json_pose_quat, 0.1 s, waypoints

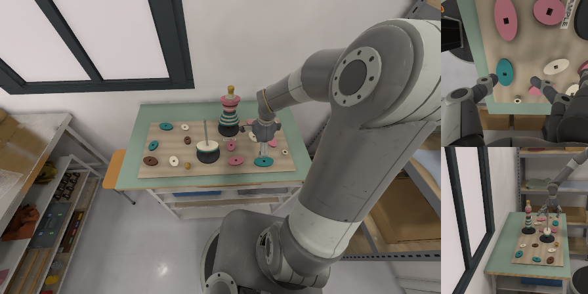R 485 73 108, 1 -7 -100, 98 20 -1, 67, tips 0 -46 176, 30 124 157, 0 44 178, -30 125 157. Base. Camera 10 171 768, 55 11 -83, 19 -98 0
{"arm": {"position": [0.485, 0.073, 0.108], "rotation": [0.025, 0.633, 0.773, -0.026], "gripper": 0.067, "thumb": [0.000, -0.046, 0.176], "index": [0.030, 0.124, 0.157], "middle": [0.000, 0.044, 0.178], "ring": [-0.030, 0.125, 0.157]}, "base": [0.000, 0.000, 0.000]}

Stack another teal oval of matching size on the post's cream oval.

{"arm": {"position": [0.464, 0.040, 0.070], "rotation": [-0.001, 0.611, 0.791, -0.001], "thumb": [0.000, -0.047, 0.176], "index": [0.030, 0.123, 0.158], "ring": [-0.030, 0.124, 0.157]}}
